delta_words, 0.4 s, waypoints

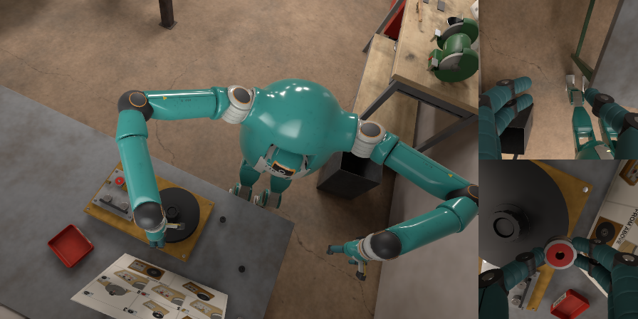R -130 903 158, 0 100 1, 0 1 -100, 31, tips 0 -24 145, 12 24 146, -12 25 146. L 481 888 92, -1 100 -1, -97 0 24, 62, tips 0 40 146, 12 -39 146, -12 -39 147. Base. Camera 1103, 13 89 43, 99 -14 0

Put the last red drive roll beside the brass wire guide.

R left 1 close 14t500524490i500481493m500480493 L near 1 tipaway 0 open 1t500500500i500500500m500499500 B504500476
